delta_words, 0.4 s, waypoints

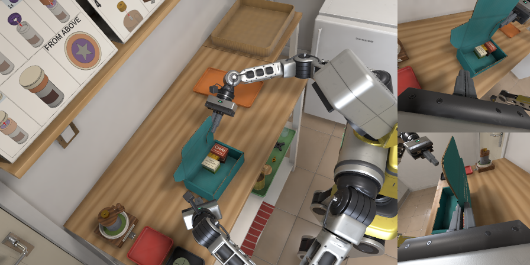R -121 1046 796, -45 43 -78, -87 -1 50, 5. L -169 1031 493, -21 64 74, 96 0 27, 0. Base. Camera 1203, -13 79 60, 99 16 0

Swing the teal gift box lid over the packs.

R left 3 down 10 tipright 4 close 5 L right 3 down 6 away 24 tipnear 1 ccw 4 open 32 B500500500
